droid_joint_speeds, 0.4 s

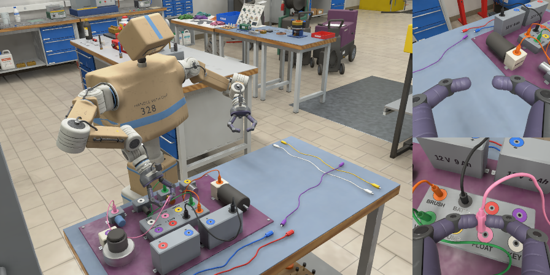R joints 94 52 -117 135 -57 -61 -108, 426 -292 99, 72 -1 -69, -2 -100 -1, 6, tips 0 -12 128, 0 11 130. L joints 26 53 -15 132 -59 -19 173, 425 184 198, 60 -63 -49, -72 -69 0, 26, tips 0 22 130, 0 -21 130. Torso joints 494. Base. Camera 1267 -1039 906, -59 68 -44, 77 64 -4

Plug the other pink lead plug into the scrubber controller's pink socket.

[-1.16, 0.22, 1.17, -0.02, 0.03, -0.58, -0.64, 1.00, 0.000, 0.000, 0.000, 0.000, 0.000, 0.000, -0.02, 0.00, 0.00, -0.01, 0.01, 0.00, -0.02, 0.79, 0.000, 0.000, 0.000, 0.000, 0.000, 0.000, 0.004, 0.000, 0.000, 0.000]
